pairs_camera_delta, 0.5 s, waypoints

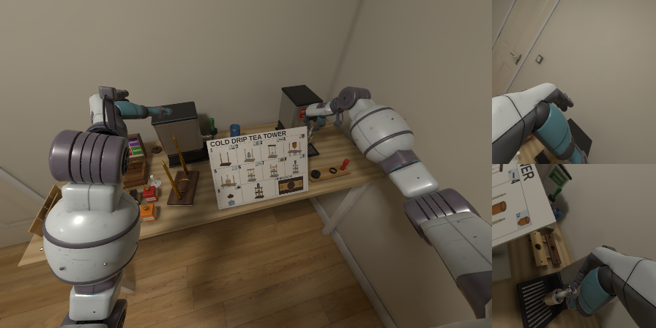R 328 -185 915, 16 44 89, -78 -50 38, 4, tips 22 40 153, 24 73 155, 9 56 78. L -273 -159 493, 32 -41 85, 92 35 -17, 119, tips 21 13 152, 30 -130 154, 6 -130 154. Base. Camera 719, 0 -69 -73

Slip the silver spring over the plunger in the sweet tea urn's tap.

R: position x=+0 y=+15 z=+16 rotation rx=+0.1 ry=+0.0 rz=+0.0 grip=-4 thumb thumb_x=+2 thumb_y=+9 thumb_z=-2 index index_x=+1 index_y=-8 index_z=-2 middle middle_x=+0 middle_y=+0 middle_z=+0 | L: position x=+0 y=+0 z=+0 | base forward=+0 left=+0 turn_left=+0.0
